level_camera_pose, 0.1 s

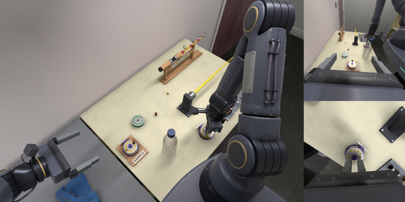R 242 836 419, 0 100 0, 0 0 100, 15. L -228 605 246, 70 35 62, 67 -2 -74, 110. Base. Camera 882, -2 82 57, 100 2 0
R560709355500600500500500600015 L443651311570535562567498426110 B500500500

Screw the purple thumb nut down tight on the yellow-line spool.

R560709354500600500545500589007
